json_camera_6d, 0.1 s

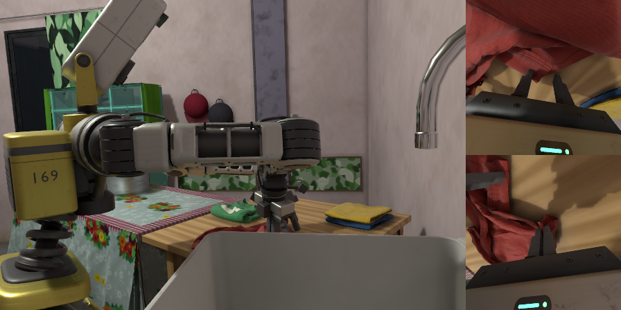R 110 224 1030, 2 94 33, 56 26 -78, 4. L 182 231 1170, 35 92 -15, 71 -16 68, 41. Base. Camera 400, -5 -99 -12
{"right": {"position": [0.110, 0.224, 1.030], "rotation": [0.826, -0.203, 0.527, 0.564, 0.264, -0.783], "gripper": 0.004}, "left": {"position": [0.182, 0.231, 1.170], "rotation": [-0.607, 0.349, 0.714, 0.713, -0.158, 0.683], "gripper": 0.041}, "base": [0.000, 0.000, 0.000]}

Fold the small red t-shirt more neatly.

{"right": {"position": [0.110, 0.224, 1.030], "rotation": [0.826, -0.202, 0.527, 0.564, 0.264, -0.782], "gripper": 0.006}, "left": {"position": [0.183, 0.233, 1.169], "rotation": [-0.612, 0.351, 0.708, 0.715, -0.138, 0.686], "gripper": 0.041}, "base": [0.000, 0.000, 0.000]}
